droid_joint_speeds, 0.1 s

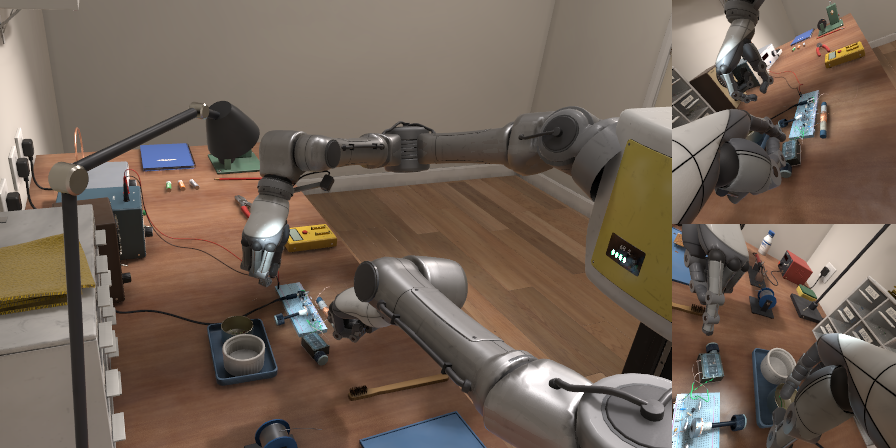R joints 25 68 -18 112 86 -68 -19, 590 -367 101, 1 0 -100, 59 81 1, 3, tips 17 37 122, 19 65 124, 7 47 80, -11 44 72. L joints 76 25 -76 96 -118 45 -145, 490 -186 72, -7 -16 -98, -51 86 -10, 0, tips 27 -85 102, 31 -118 131, 6 -43 69, -11 -40 63. Torso joints 630. Camera 831 473 652, -36 -82 -44, -93 37 7

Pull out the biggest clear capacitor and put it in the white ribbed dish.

[0.01, 0.07, 0.07, -0.15, 0.53, -0.27, -0.87, 0.97, 0.000, 0.000, 0.000, 0.000, 0.000, 0.000, 0.000, 0.000, 0.000, 0.000, 0.000, 0.000, 0.00, 0.00, 0.00, 0.00, 0.00, 0.00, 0.00, 1.00, 0.000, 0.000, 0.000, 0.000, 0.000, 0.000, 0.000, 0.000, 0.000, 0.000, 0.000, 0.000, 0.000]
